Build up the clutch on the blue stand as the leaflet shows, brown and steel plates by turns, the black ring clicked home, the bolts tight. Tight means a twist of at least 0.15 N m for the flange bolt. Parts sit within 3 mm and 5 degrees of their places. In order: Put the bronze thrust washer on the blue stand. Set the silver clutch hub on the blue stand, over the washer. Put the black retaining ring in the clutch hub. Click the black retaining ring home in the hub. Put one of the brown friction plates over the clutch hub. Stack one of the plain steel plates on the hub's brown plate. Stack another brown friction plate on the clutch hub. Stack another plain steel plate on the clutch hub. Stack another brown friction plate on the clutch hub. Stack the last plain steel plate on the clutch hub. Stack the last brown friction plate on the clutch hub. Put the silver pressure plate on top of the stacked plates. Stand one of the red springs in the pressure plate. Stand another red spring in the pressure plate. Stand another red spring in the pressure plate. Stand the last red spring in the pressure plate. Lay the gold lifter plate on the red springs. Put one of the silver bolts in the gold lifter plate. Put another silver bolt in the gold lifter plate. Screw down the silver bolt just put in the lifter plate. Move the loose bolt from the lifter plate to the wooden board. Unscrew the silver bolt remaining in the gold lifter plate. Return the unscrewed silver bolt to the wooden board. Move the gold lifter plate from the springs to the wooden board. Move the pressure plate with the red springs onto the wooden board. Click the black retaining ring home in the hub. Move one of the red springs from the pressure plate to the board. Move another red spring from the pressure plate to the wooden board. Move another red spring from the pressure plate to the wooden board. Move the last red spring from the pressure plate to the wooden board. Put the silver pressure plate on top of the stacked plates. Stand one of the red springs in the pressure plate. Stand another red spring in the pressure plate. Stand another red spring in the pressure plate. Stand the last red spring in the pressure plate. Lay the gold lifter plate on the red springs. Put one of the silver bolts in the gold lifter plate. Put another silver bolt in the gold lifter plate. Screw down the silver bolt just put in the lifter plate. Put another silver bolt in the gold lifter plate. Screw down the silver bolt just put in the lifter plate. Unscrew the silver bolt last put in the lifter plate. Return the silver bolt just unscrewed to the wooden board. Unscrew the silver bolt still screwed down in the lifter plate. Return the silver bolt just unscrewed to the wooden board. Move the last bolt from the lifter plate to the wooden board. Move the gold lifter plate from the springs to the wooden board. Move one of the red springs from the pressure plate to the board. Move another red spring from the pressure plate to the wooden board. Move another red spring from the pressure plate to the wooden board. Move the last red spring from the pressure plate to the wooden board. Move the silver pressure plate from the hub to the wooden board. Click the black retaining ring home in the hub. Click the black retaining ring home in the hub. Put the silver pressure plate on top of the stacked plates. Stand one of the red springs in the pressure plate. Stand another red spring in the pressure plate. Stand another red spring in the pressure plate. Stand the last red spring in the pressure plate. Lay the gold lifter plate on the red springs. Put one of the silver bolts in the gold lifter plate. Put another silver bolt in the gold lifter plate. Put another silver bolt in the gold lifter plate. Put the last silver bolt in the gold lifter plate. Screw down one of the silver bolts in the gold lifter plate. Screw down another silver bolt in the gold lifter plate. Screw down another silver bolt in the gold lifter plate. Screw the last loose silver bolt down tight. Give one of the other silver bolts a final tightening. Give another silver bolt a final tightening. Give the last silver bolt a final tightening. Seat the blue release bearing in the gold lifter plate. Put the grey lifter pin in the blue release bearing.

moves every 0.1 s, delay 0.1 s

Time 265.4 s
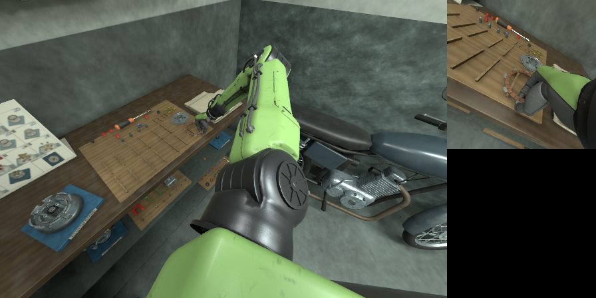C552 R473649396491599489423500564004t515532624i517557625m506544567r490540559e534548354 E434552

R500480500e500482500
R500474499i501486495m500500497r500501499e501478500
R500470499e501477500
R501473499e501478500
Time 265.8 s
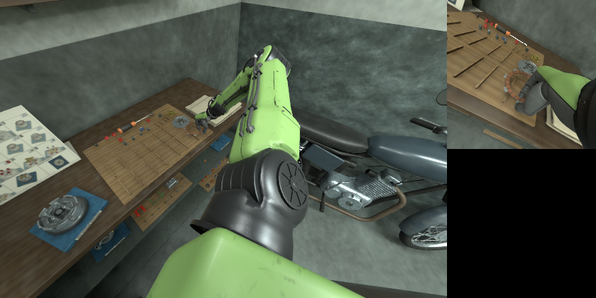C552 R473648396490599489423500563004t515532624i516558626m506544564r490541557e534549354 E434552

R501475498m500501499r500501499e500478500
R501475497e500478500
R501476498e500478500
R502481498e500479500
